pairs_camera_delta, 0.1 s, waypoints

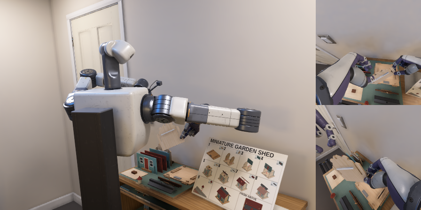R 137 178 1516, -58 80 17, 32 2 95, 0, tips 15 40 124, 22 55 125, 5 54 125, -10 43 56, -22 42 51. L 24 75 1565, 37 90 -22, -32 -10 -94, 22, tips 15 -28 125, 23 -65 126, 6 -65 125, -10 -40 66, -21 -39 60. Base. Camera 668, -7 -99 -15

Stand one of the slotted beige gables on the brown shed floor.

R: position x=-1 y=+0 z=-1 rotation rx=+0.1 ry=-0.1 rz=+0.0 thumb thumb_x=+3 thumb_y=+23 thumb_z=-11 index index_x=-2 index_y=-15 index_z=-7 middle middle_x=+0 middle_y=-10 middle_z=-5 ring ring_x=+0 ring_y=+0 ring_z=+0 little little_x=+1 little_y=-1 little_z=+1 | L: position x=+3 y=+8 z=-2 rotation rx=+0.0 ry=+0.0 rz=-0.1 grip=+1 thumb thumb_x=+0 thumb_y=+0 thumb_z=+0 index index_x=+0 index_y=+0 index_z=+0 middle middle_x=+0 middle_y=+0 middle_z=+0 ring ring_x=+0 ring_y=+0 ring_z=+0 little little_x=+0 little_y=+0 little_z=+0 | base forward=+0 left=-1 turn_left=+0.0
